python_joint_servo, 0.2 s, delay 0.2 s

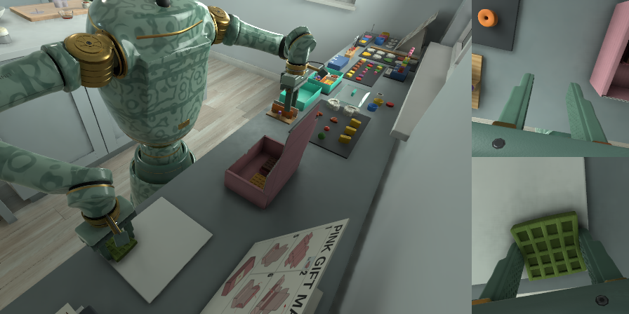R joints 77 92 -88 122 101 -81 52, 359 -435 798, 2 1 -100, 5 -100 -1, 56. L joints 79 48 -56 119 133 -140 118, 468 220 941, 10 -1 -100, 0 -100 1, 35. Torso joints 240. Base. Camera 732 -547 1389, -38 63 -67, 81 58 8
right.servo_j([1.351, 1.609, -1.543, 2.129, 1.763, -1.422, 0.915])
right.gripper.move(0.056)
left.servo_j([1.386, 0.832, -0.976, 2.085, 2.326, -2.446, 2.067])
left.gripper.move(0.035)
torso.move(0.240)
base.move(0.000, 0.000, 0.000)

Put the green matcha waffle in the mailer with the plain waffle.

right.servo_j([1.356, 1.616, -1.534, 2.137, 1.777, -1.437, 0.918])
right.gripper.move(0.055)
